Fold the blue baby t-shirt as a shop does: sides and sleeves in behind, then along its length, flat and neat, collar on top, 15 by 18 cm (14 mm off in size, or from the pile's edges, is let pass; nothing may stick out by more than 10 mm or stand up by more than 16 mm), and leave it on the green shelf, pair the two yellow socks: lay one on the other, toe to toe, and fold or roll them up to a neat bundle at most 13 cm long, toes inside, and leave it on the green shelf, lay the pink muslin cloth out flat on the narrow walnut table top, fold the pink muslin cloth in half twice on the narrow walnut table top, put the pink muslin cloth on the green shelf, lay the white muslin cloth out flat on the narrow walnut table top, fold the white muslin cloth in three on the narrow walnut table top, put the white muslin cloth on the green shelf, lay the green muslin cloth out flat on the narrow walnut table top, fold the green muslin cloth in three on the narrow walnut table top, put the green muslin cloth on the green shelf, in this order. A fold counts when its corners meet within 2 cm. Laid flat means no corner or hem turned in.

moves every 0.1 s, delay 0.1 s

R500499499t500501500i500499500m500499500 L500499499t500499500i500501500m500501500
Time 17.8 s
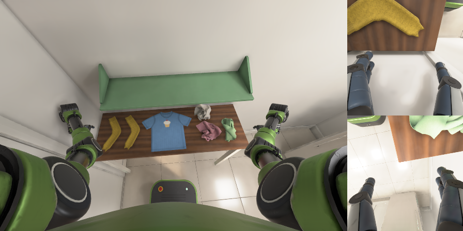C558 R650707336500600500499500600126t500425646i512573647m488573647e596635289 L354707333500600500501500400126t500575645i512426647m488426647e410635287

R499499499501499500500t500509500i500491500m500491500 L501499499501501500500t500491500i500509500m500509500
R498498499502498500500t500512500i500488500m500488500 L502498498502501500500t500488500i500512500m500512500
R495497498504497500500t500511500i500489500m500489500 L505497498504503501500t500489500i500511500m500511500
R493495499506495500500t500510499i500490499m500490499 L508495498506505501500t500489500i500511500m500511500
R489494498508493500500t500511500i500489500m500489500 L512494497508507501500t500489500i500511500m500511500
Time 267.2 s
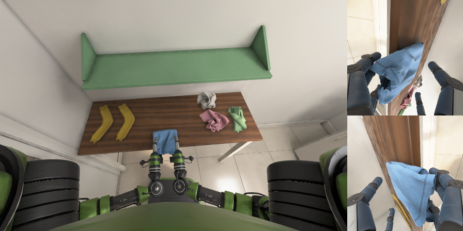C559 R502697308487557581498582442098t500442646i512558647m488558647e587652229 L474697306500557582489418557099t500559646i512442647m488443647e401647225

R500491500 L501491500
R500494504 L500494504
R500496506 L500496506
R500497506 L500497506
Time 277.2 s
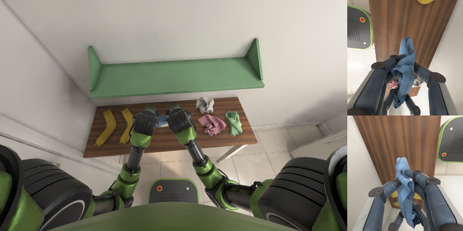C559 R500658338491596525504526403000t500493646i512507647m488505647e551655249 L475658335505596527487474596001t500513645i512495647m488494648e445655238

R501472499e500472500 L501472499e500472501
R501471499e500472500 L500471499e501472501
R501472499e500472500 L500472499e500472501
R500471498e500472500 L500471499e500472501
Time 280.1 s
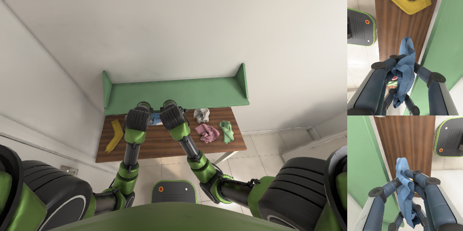C559 R492653344491597525503525403000t500493646i512507647m488505647e542655261 L466653342505597525486475596001t500513645i512495647m488494648e446657247

R472483502499500500500 L472483503499498500500
R471485502 L471485502498497500500
R469486502499500500500 L469486502
R468487501498500500500 L468487501498497499500
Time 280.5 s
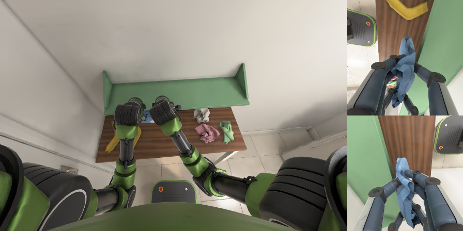C559 R483648345491597523503524403000t500493646i512507647m488505647e535652267 L457648343505597524483477596001t500513645i512495647m488494648e447657251

R467487501 L468487501498497499500
R468488501498500500500 L468488501498497499500
R471490502 L471490501498497500500
R475491503498500500500 L475491503499497500500
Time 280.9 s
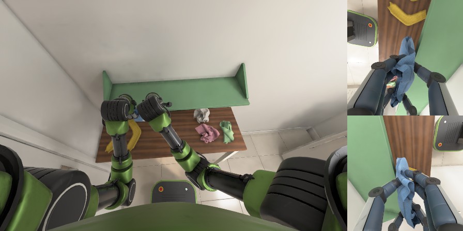C559 R472646343492597522503522402000t500493646i512507647m488505647e525650269 L446646341506597522480479596001t500512645i512495647m488494648e445658253

R479493508 L479493508498497500500
R483494514498499500500 L483494515498498500500
R486495523498499500500 L486495523497498500500
R489496530497500500500 L488496529497498500500
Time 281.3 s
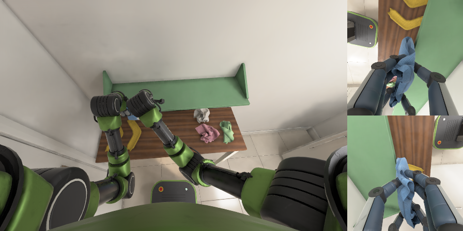C559 R465644347492598519504520402000t500493646i512507647m488505647e520646274 L439644345505598520478481596001t500512645i512495647m488494648e444657260

R492498532496500500500 L491498532497499500500
R494499532496500500500 L494499532496499500500
R497500531495500500500 L496500531495500499500
R498501530495500500500 L498501530495500499500
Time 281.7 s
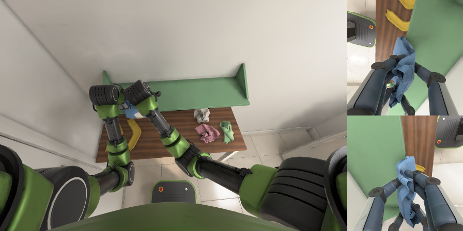C559 R462644357492599515504515401000t500493646i512507647m488505647e516641282 L436644355505599516476486596001t500512645i512495647m488494648e442654271

R499503531495500500500 L499503530494500499500
R499505531494499500500 L499504531494500500500
R500506531494499500500 L499505531494500500500
R499506531494500500500 L499506531494500500500
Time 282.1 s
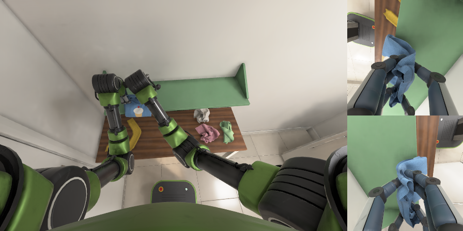C559 R461645367493599508504509400000t500493646i512507647m488505647e514635289 L435645364506599509476492597001t500512645i512495647m488494648e441650281

R499507530495500500500 L499507530495500500500
R499508530495500500500 L499508530495500500500
R499509529495500500500 L499509529495500500500
R499510528494500500500 L499510529495500499500
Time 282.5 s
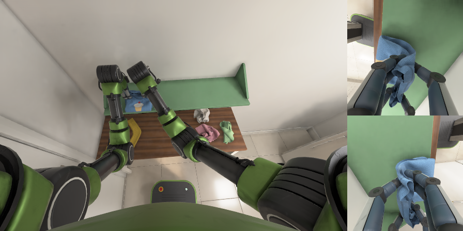C559 R460648376493600502504502400000t500493646i512507647m488505647e513628296 L435648374506600503477499597001t500512645i512495647m488493648e441646289

R499511528494500500500 L499511528495500499500
R499511528495500500500 L499512528495500499500
R500511526495500500500 L499512526495500500500
R500511524496500500500 L499512523495500500500
